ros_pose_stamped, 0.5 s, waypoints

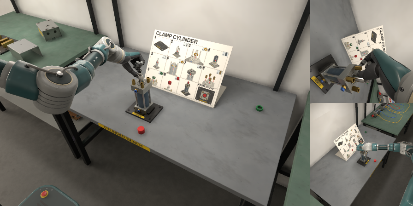R 637 -363 196, 14 -48 -86, 96 26 1, 3, tips 15 34 125, 16 59 126, 7 43 74, -10 40 66, -21 39 59. Base. Camera -12 -885 771, 61 42 -67, 52 -85 -6
pose: {position: {x: 0.6365, y: -0.3633, z: 0.1956}, orientation: {x: 0.586, y: 0.767, z: -0.155, w: 0.208}}
gripper: {position: 0.0026}
thumb: {thumb_x: 0.0151, thumb_y: 0.0338, thumb_z: 0.1250}
index: {index_x: 0.0160, index_y: 0.0594, index_z: 0.1263}
middle: {middle_x: 0.0065, middle_y: 0.0433, middle_z: 0.0738}
ring: {ring_x: -0.0096, ring_y: 0.0401, ring_z: 0.0657}
little: {little_x: -0.0214, little_y: 0.0392, little_z: 0.0593}
base: {forward: 0.0000, left: 0.0000, turn_left: 0.000}

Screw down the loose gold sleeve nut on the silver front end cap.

pose: {position: {x: 0.6376, y: -0.3634, z: 0.1959}, orientation: {x: 0.804, y: 0.535, z: -0.217, w: 0.142}}
gripper: {position: 0.0000}
thumb: {thumb_x: 0.0159, thumb_y: 0.0457, thumb_z: 0.1206}
index: {index_x: 0.0177, index_y: 0.0467, index_z: 0.1215}
middle: {middle_x: 0.0066, middle_y: 0.0435, middle_z: 0.0692}
ring: {ring_x: -0.0095, ring_y: 0.0401, ring_z: 0.0609}
little: {little_x: -0.0203, little_y: 0.0403, little_z: 0.0546}
base: {forward: 0.0001, left: -0.0001, turn_left: 0.000}
